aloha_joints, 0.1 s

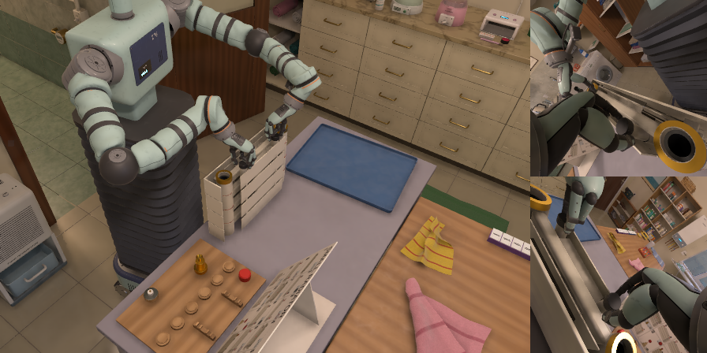R joints 55 54 -56 122 72 -100 101, 450 -151 1097, -1 -1 -100, 100 6 -2, 19, tips 13 17 104, 12 60 105, 6 37 53. L joints 73 22 -55 57 137 -106 -46, 492 12 1098, 1 2 -100, 55 83 2, 20, tips 12 -17 104, 12 -61 106, 6 -38 54. Torso joints 407. Base. Camera 821 -1034 1968, -23 68 -69, 93 36 4
[1.265, 0.390, -0.960, 0.991, 2.397, -1.846, -0.805, 0.25, 0.012, -0.017, 0.104, 0.012, -0.061, 0.106, 0.006, -0.038, 0.054, 0.956, 0.951, -0.984, 2.127, 1.260, -1.753, 1.771, 0.23, 0.013, 0.017, 0.104, 0.012, 0.060, 0.105, 0.006, 0.037, 0.053, 0.407, 0.000, 0.000, 0.000]

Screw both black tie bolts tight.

[1.177, 0.535, -0.965, 1.292, 2.130, -1.472, -0.454, 0.28, 0.012, -0.015, 0.104, 0.012, -0.064, 0.106, 0.006, -0.036, 0.060, 0.894, 1.037, -0.914, 2.077, 1.311, -1.351, 1.079, 0.26, 0.013, 0.016, 0.104, 0.012, 0.062, 0.105, 0.006, 0.037, 0.058, 0.407, 0.000, 0.000, 0.000]
